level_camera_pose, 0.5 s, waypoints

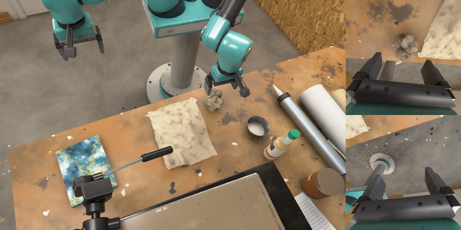R -237 529 502, 0 100 0, -95 0 -32, 94. L 213 690 503, 0 100 0, -96 0 -29, 94. Camera 804, 5 88 48, 100 -6 0
R441632376500600500405500468094 L553673376500600500404500471094

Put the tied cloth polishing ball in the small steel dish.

L553676376500600500404500471094
